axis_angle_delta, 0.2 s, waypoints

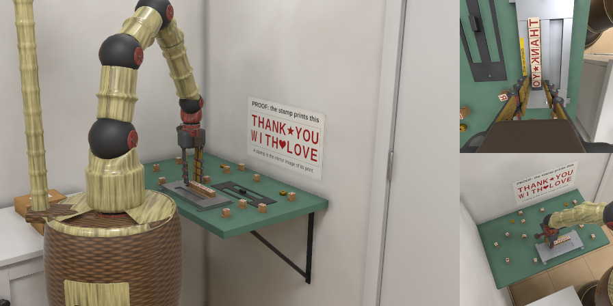R 548 -142 50, 0 0 -100, -65 76 0, 34. Camera -1448 -416 723, 96 7 -28, 7 -100 1

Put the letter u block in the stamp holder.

position: 0.4 1.1 2.0; rotation: 0.05 0.37 0.93 0.4
